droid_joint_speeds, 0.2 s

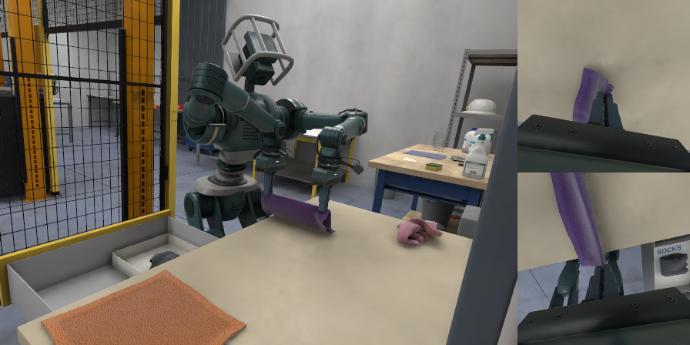R joints 115 29 -115 137 -83 66 -91, 272 -87 252, 0 1 -100, 21 -98 -1, 4. L joints 95 5 -98 78 -83 84 -96, 469 -42 253, 0 0 -100, 21 -98 0, 4. Torso joints 377. Base. Camera 1024 -820 568, -72 65 -24, 66 75 8

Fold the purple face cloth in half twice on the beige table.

[-0.06, 0.23, -0.17, 0.07, -0.19, -0.01, -0.14, 1.00, -0.09, -0.24, -0.03, -0.30, -0.04, -0.04, -0.05, 1.00, -0.001, 0.000, 0.000, 0.00]
